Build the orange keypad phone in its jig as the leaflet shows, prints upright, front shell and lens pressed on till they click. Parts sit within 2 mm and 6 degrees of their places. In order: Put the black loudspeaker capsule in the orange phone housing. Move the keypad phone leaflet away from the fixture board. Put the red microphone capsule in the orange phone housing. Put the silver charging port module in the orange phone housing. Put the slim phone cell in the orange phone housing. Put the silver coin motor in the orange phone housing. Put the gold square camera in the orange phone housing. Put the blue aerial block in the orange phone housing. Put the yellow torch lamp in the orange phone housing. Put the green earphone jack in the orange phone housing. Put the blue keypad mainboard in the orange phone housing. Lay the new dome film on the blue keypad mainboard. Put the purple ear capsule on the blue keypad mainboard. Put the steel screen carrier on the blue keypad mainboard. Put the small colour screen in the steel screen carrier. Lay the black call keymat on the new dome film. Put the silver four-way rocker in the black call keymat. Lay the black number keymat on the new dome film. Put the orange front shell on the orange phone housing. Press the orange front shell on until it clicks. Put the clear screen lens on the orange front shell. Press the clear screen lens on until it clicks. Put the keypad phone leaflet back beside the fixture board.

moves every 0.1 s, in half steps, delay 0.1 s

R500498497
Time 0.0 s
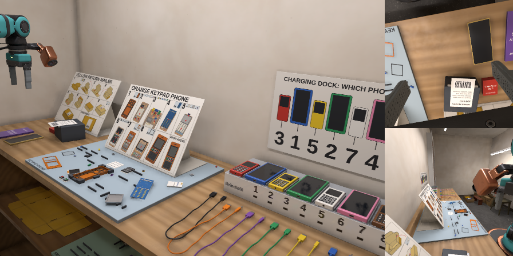C516 R324559563500600500420500560110

E510507
E535523
E568546
E599567
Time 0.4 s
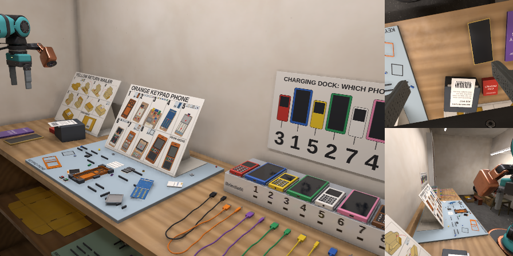C516 R325559563500600500420500560110

E618579
E620580
E604569
E572548
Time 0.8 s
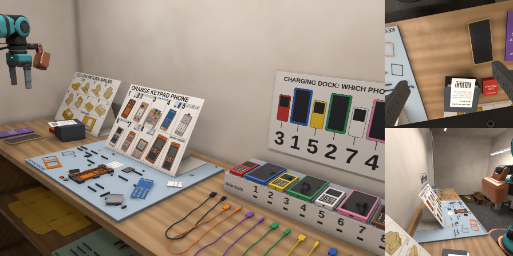C516 R325559563500600500420500560110

hold
hold
hold
hold
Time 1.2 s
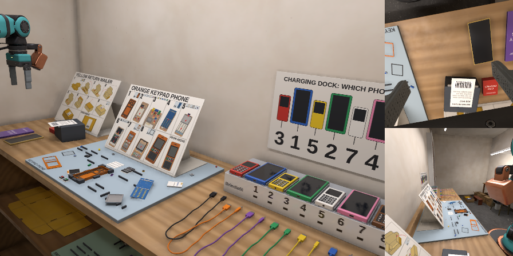C516 R325559563500600500420500560110

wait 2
R505500496500500500460
R524520489500498500460
R553542480500496500460
R580566470500494500460
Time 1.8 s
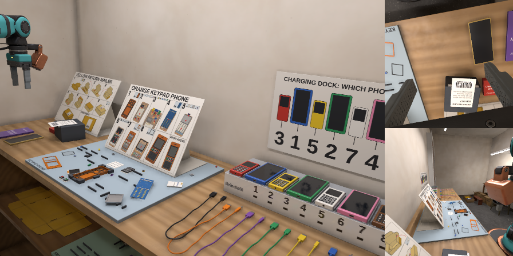C516 R326560563500600500420500560081

R600582464500492500460
R609590460502492499481
R613594459502490499500
R615594459502490499500
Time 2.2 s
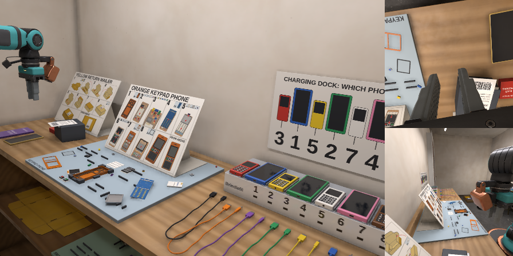C516 R341573558499600500418500557026

R615594459500490500500
R608590461499492498500
R603584464501492497500
R604586462501492497500
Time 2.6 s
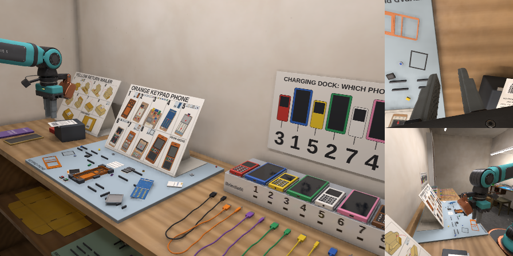C516 R359589552499600500415499552026

R607588461501492497500
R611592461499492498500
R611588460499492498500
R600576465499492498500
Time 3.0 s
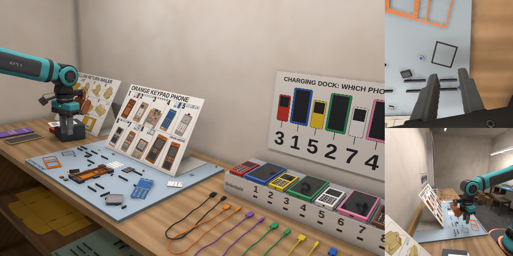C516 R377604546499600500412499548026

R582558472
R552534482
hold
hold
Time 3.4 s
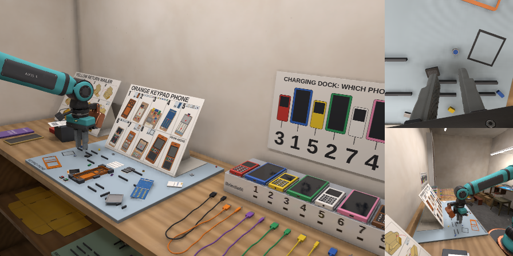C516 R392615541499600500411499545026

R501500497
hold
hold
hold
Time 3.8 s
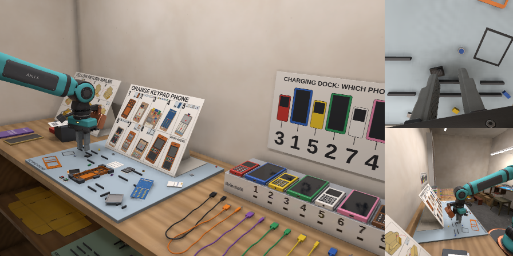C516 R393616541500600500411500545026

hold
R497496499
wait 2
R496502500500500500474
R494510501
R495516503502502499500
R496518502
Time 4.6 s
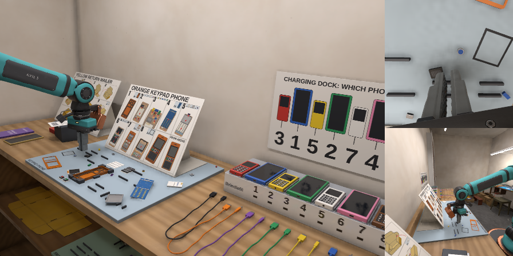C516 R392616541500600500411500545000

R497518499
R497516499500500500500
R499514498
R499512498
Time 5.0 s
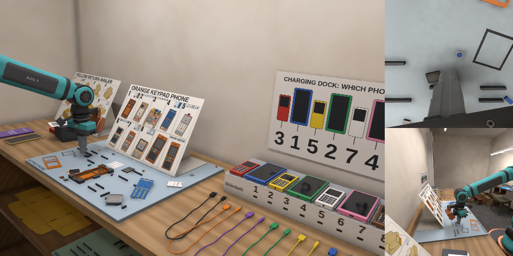C516 R392619541500600500411500546000

R499508498
R499504498
R501502497
R503500496
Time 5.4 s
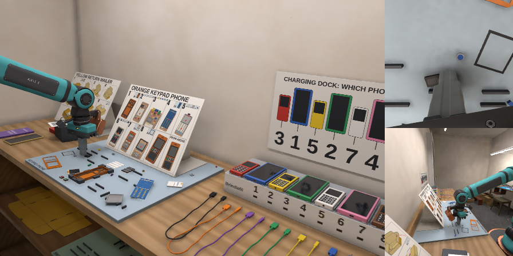C516 R392621541500600500411500546000

R505498497
R507498496
R511498494
R513498491
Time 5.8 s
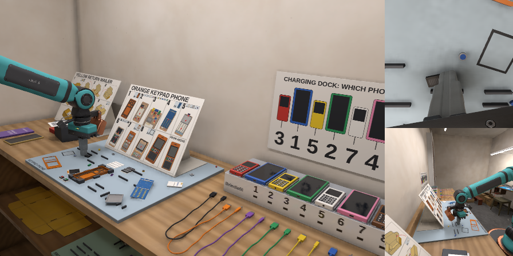C516 R393622541500600500411500546000

R519498488
R522498486
R522498486
R519498488
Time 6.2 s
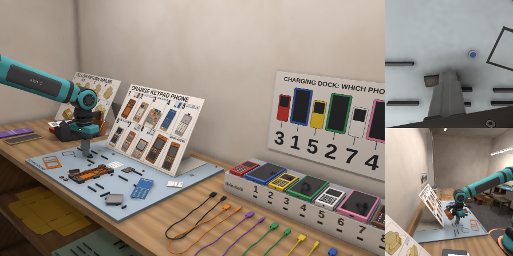C516 R396622539500600500411500546000

R513498491
hold
R499496498
R496494500
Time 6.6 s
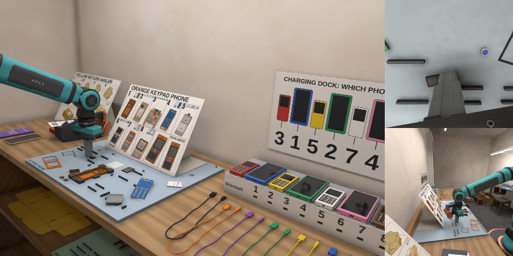C516 R399622538500600500411500546000

R496486500
R497482499
R497484499
hold
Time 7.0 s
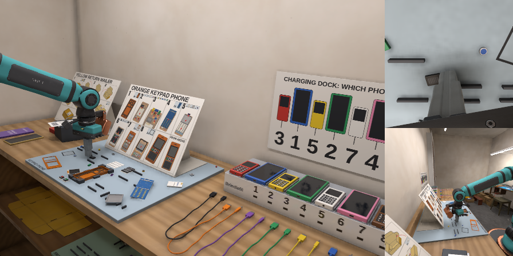C516 R398620538500600500411500546000

hold
hold
R502486499500476500500
R505476497500448500522
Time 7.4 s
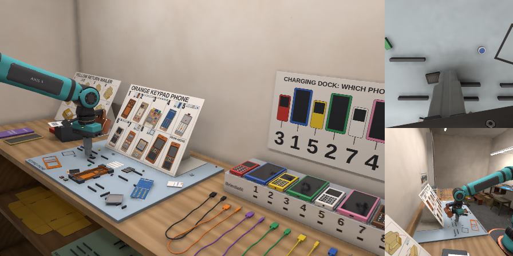C516 R398619538500600500411500546000

R508476494500414500500
R510482492500392500500
R510490491500378500500
R511492491500372500500
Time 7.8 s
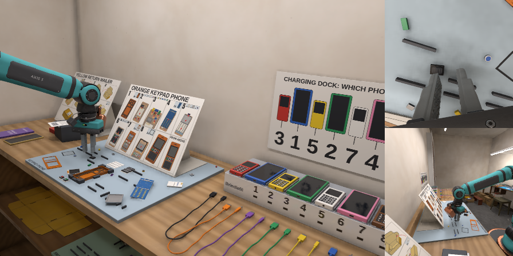C516 R399616537500600500400500507022

R513492491500370500500
R513492491500374500500
R511492492500388500500
R509494495500410500500
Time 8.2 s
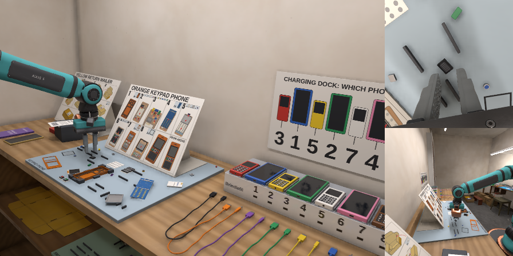C516 R402615536500600500422500438022

R504494496500442500500
R502496499
hold
hold
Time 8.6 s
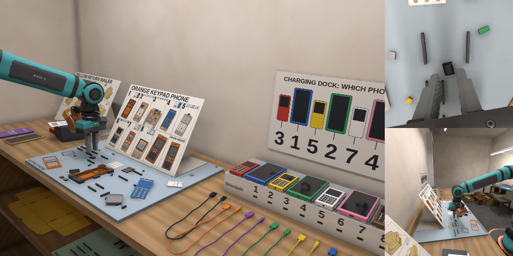C516 R403615535500600500453500412022

hold
R499510498
R499522498500504500500
R499530498
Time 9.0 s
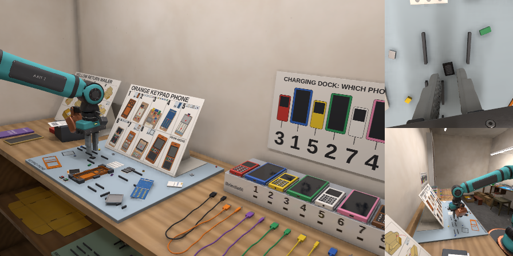C516 R403616535500600500454500411022

R497530499
R497524499
R498516501
hold
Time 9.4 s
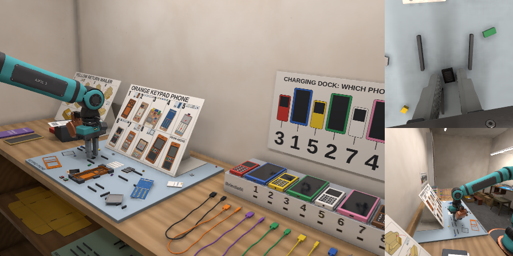C516 R403621535500600500452500412022

R499502498
hold
R499498498500500500497
hold
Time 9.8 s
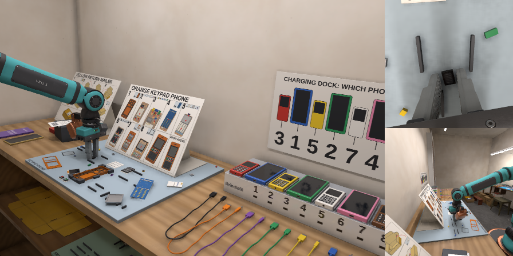C516 R403622535500600500452500412022

R498498501500500500497
hold
R499498498500500500497
hold
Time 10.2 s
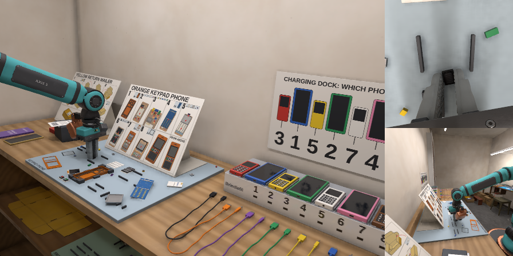C516 R403622535499600500452500412015

hold
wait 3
R497494499
R499488498
R502474495
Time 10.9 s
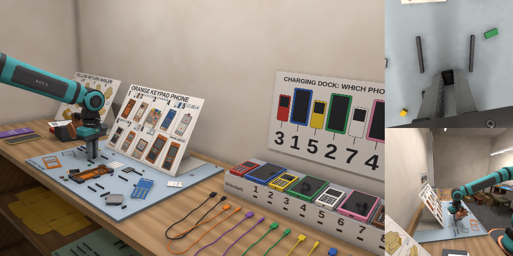C516 R403622535499600500452500412015

R505458484500502500500
R516450457500506500500
R527452428500512500500
R540464402499518498500
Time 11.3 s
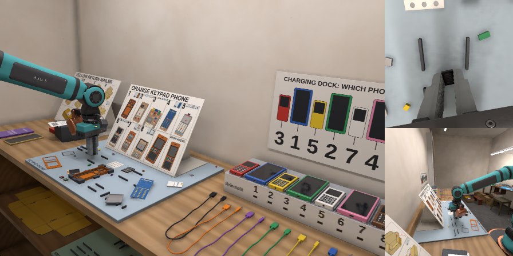C516 R404616533499600500451500413015

R544480389499524498500
R546500387499524498500
R542512393500522500500
R534524414500516500500
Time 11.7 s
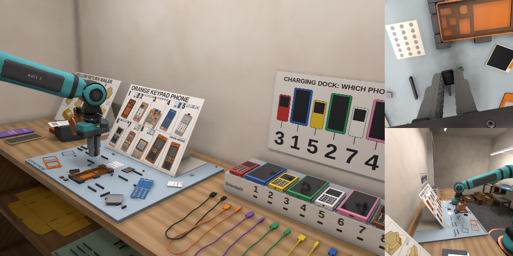C516 R411612516500600500442500419015

R524528436499510498500
R512522464499506498500
hold
R500502494
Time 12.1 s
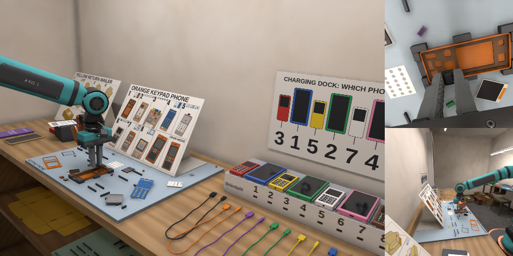C516 R416617504500600501436500423015

hold
hold
hold
R496512498490500501500
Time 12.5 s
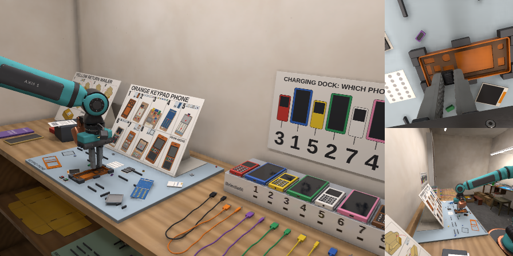C516 R416617503500600500435500424015

R496524498481500503500
R496524498483500504500
R499514498
hold
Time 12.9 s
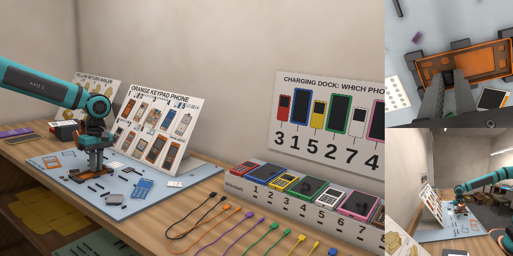C516 R416621503498600492435493424015

hold
R497498503
R497498505
hold
hold
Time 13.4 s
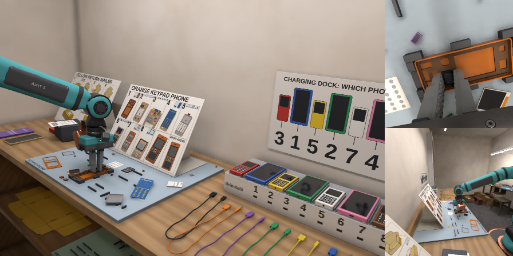C516 R416621504498600492435492424015

R497500500504500499500
R499500498507500496500
R499500498512500495500
R499500498513500494500
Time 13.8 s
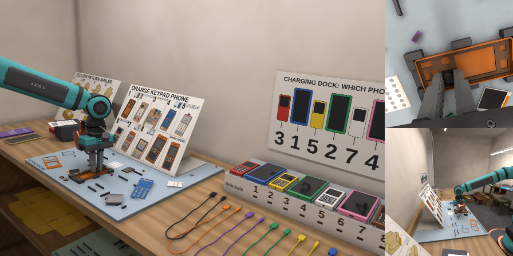C516 R416621504499600493435494424015

hold
R497498500506500498504
hold
hold
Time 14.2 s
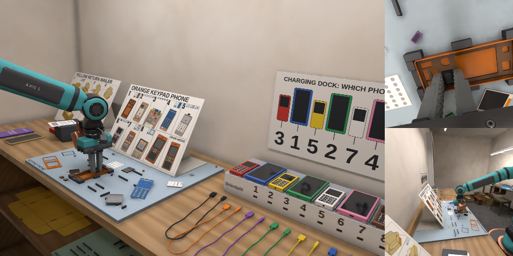C516 R416621504501600499435500424015

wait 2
R499496498
R499492498
R499486498
R497480500
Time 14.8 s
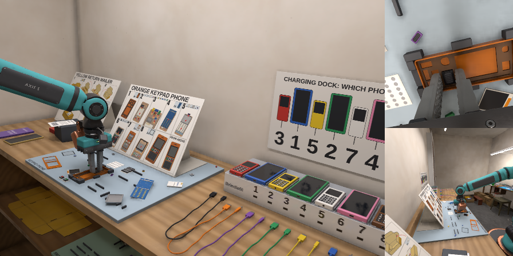C516 R416621504501600500435500424019

R497476500
R497472500
hold
hold
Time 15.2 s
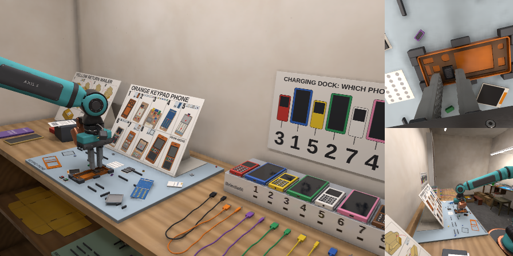C516 R416617504501600500435500424019

hold
R499496498
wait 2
R528484492500506500500
R557470483500514500531
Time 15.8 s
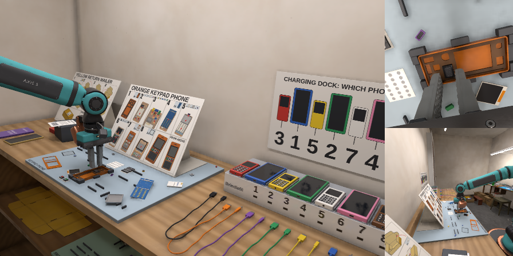C516 R416616504501600500435500424019

R591452474500528500500
R609442469500540500500
R619432464500550500500
R623430462500556500500
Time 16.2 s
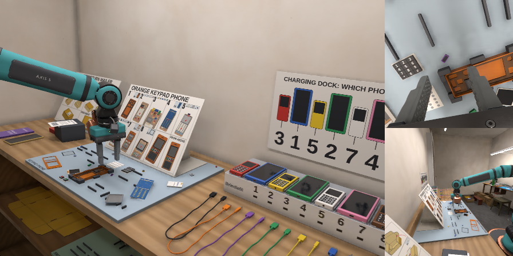C516 R431609500500600500423500436050

R623428461500558500500
R622428462500560500500
R623430464500560500500
R619436466501556498500
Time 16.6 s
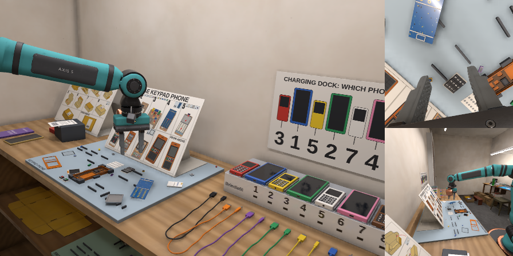C516 R452597493499600500406499465050

R607454469501546498500
R586470475500532498500
R553486484500518500500
R525492491
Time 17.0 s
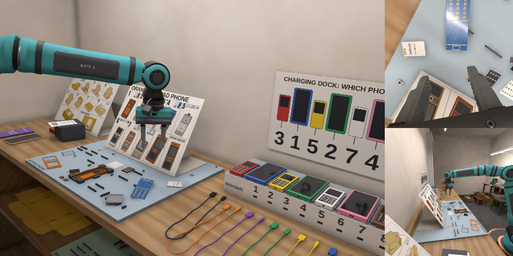C516 R470590489500600501401500490050

hold
hold
hold
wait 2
R496498502
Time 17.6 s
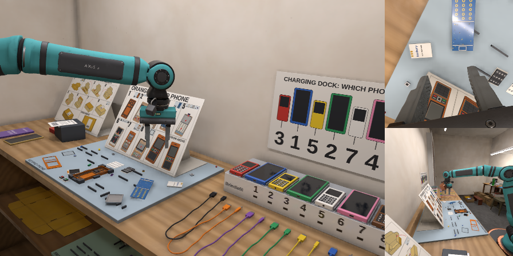C516 R472590488499600500400500492050

hold
R496496502
hold
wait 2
R496498500
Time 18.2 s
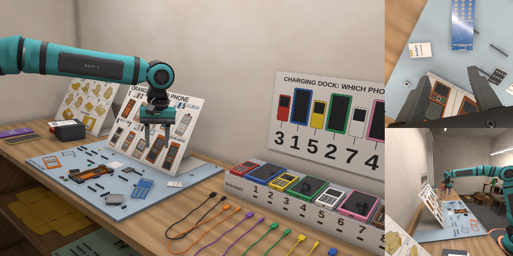C516 R472590488499600500400500492050

R494498501 B500498500
R492496501 B501497500
R490496501 B501497500
R488496505 B501496500
R486496505 B501495500
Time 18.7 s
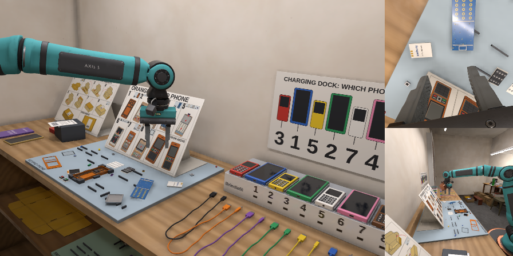C516 R472590488499600500400499492050

R486498505 B501495500
R483498507 B502494500
R479496506 B502493500
R479498508 B502492500
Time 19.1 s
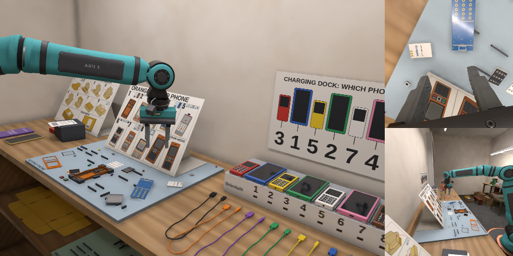C516 R472590488500600500400500492050

R477496508 B502491500
R475496510 B502491500
R475496510 B502490500
R471496512 B502490500
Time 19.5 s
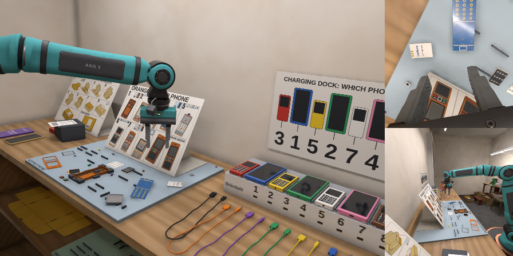C516 R472590488499600500400500491050

R471498512 B503489500
R469498511 B503488500
R469496511 B503488500
R467496513 B503487499
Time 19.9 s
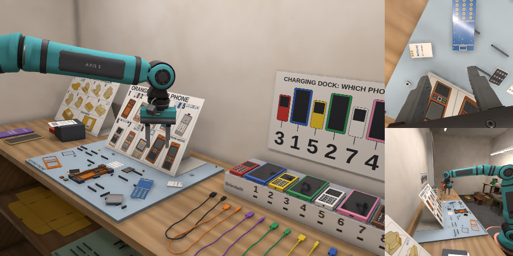C516 R472590488500600500400500492050

R465496515 B503487499
R465498515 B503486500
R463496515 B503486500
R461496515 B504485500
